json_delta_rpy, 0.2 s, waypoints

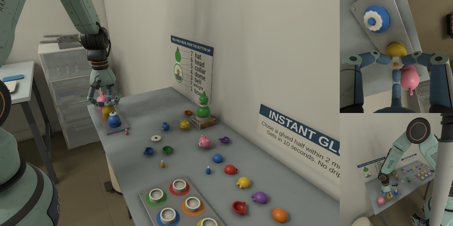R 273 318 859, 0 -1 -100, -57 82 0, 25, tips 0 -21 131, 17 10 131, -18 10 131. Base. Camera 145 -501 1239, 38 79 -47, 89 -45 -4

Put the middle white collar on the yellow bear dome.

{"arm": {"position": {"x": 0.1, "y": 0.1, "z": 2.0}, "rotation": {"roll": 0.4, "pitch": 0.2, "yaw": 0.0}, "grip": 0.22, "thumb": {"thumb_x": 0.0, "thumb_y": -4.3, "thumb_z": 0.2}, "index": {"index_x": 3.5, "index_y": 2.2, "index_z": 0.5}, "middle": {"middle_x": -3.1, "middle_y": 1.5, "middle_z": 0.4}}, "base": {"forward": -0.3, "left": 0.0, "turn_left": 0.0}}
